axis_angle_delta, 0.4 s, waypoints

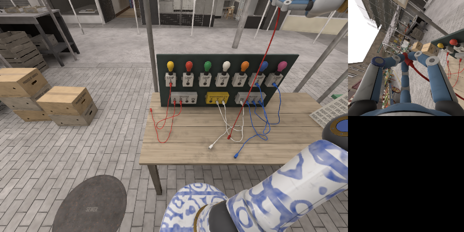R 541 -147 744, 62 78 1, 0 1 -100, 11, tips 0 -12 145, 15 5 147, -13 5 146. Base. Head 0 46. Camera 21 150 774, 70 0 -72, 0 -100 0

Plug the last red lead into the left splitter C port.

position: 0.0 0.1 0.0; gripper: 0.0; thumb: 0.0 0.0 0.0; index: -0.8 -0.2 -0.4; middle: 0.8 -0.2 -0.4
base: -0.8 -2.0 0.0
head: -0.1 0.0
